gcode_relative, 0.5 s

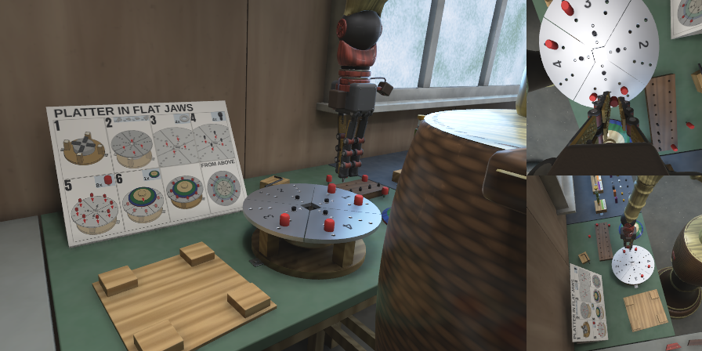R 485 -83 981, 0 -1 -100, 100 -4 0, 16. Camera -98 412 1202, 85 -43 -32, -44 -90 3

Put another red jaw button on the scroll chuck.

G91 G1 X-96.1 Y42.3 Z-4.5 A0.1 B0.0 C2.0 S13.5
